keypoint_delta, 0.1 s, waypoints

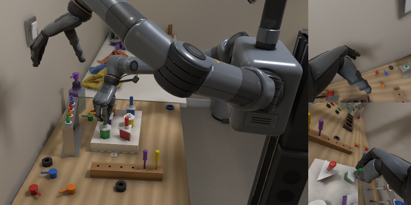R -157 629 1033, -4 100 -2, -41 -4 -91, 7, tips 17 34 123, 24 58 125, 6 57 124, -14 43 56. L -247 302 805, 0 100 0, 98 0 20, 96, tips 17 13 122, 29 -106 123, 6 -107 125, -18 -107 121. Base. Camera 764, 3 47 88, 100 -6 0

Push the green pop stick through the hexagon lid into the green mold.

R499500500504501504500501496t500497500i500503500m500503500r500500500 L500500500500500500500500500 B501500500
